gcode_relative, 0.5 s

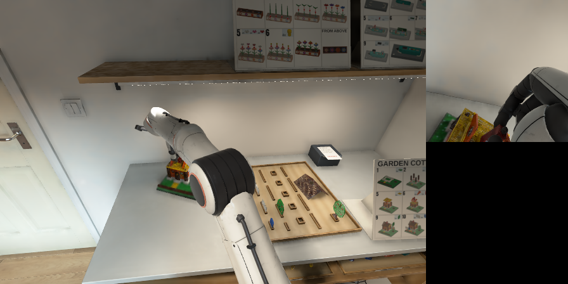R 795 241 134, 1 -2 -100, 90 -44 2, 2, tips 25 49 154, 26 81 156, 9 64 89, -14 61 80, -31 60 72. Base. Camera 31 150 704, 84 -7 -54, -9 -100 0

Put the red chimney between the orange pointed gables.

G91 G1 X-0.2 Y0.1 Z-4.2 A0.0 B0.0 C0.0 S0.0
M100 (thumb) -0.1 -4.6 2.7
M100 (index) -0.6 4.0 2.0
